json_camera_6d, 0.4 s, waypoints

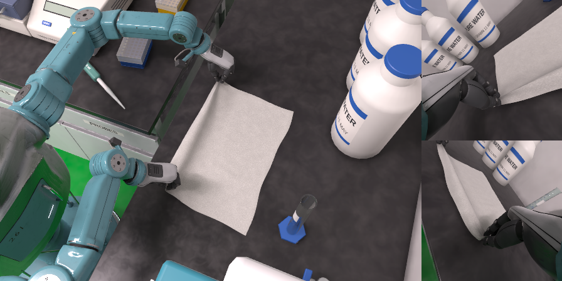R -118 118 1050, 5 46 89, 99 -12 0, 0, tips 15 37 126, 22 50 125, 5 48 126. L 35 -196 1208, 5 46 89, -99 -9 10, 0, tips 15 -35 126, 22 -48 125, 5 -47 126. Camera 1037, -4 -46 -89
{"right": {"position": [-0.118, 0.118, 1.050], "rotation": [-0.110, -0.881, 0.459, 0.992, -0.122, 0.004], "gripper": 0.000, "thumb": [0.015, 0.037, 0.126], "index": [0.022, 0.050, 0.125], "middle": [0.005, 0.048, 0.126]}, "left": {"position": [0.035, -0.196, 1.208], "rotation": [-0.131, 0.882, -0.452, -0.990, -0.093, 0.105], "gripper": 0.000, "thumb": [0.015, -0.035, 0.126], "index": [0.022, -0.048, 0.125], "middle": [0.005, -0.047, 0.126]}}

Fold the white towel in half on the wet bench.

{"right": {"position": [-0.126, 0.099, 1.018], "rotation": [-0.110, -0.882, 0.458, 0.992, -0.126, -0.004], "gripper": 0.000, "thumb": [0.017, 0.059, 0.118], "index": [0.020, 0.039, 0.121], "middle": [0.005, 0.041, 0.122]}, "left": {"position": [0.028, -0.216, 1.177], "rotation": [-0.130, 0.882, -0.452, -0.990, -0.093, 0.104], "gripper": 0.000, "thumb": [0.017, -0.057, 0.118], "index": [0.020, -0.036, 0.120], "middle": [0.005, -0.042, 0.123]}}
